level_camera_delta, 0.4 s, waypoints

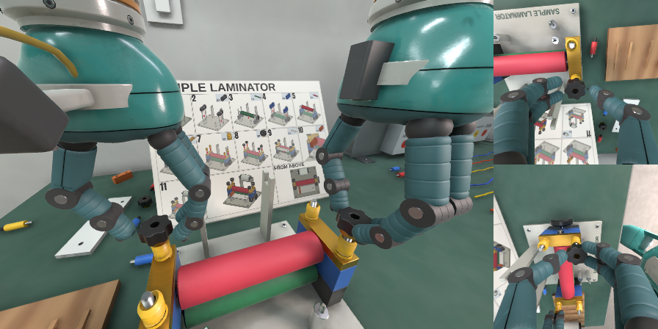R 106 112 127, -2 100 -4, 30 -3 -95, 20, tips 0 -19 145, 12 16 146, -12 19 146. L -92 122 123, 0 100 1, -98 0 -18, 36, tips 0 27 145, 12 -27 146, -12 -25 147. Base. Head 0 26. Camera 266, 0 44 90, 100 0 0

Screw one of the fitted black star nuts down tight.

R500500500500500500485t500516494i500490497m500488496 L500500499500493500499t500500500i500501501m500500500 B500500500 E500500
